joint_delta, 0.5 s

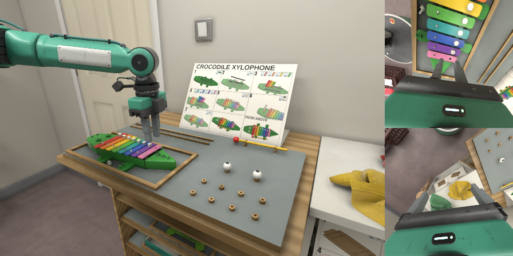R joints 102 37 -86 100 -79 99 -110, 577 -154 281, 0 0 -100, 10 100 0, 110. L joints 91 77 -100 118 86 -82 -27, 474 406 96, 1 0 -100, 93 37 1, 28. Torso joints 639. Base. Camera 197 -109 336, 60 71 -36, 76 -65 -4

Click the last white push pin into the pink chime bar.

L487558511540491497702500
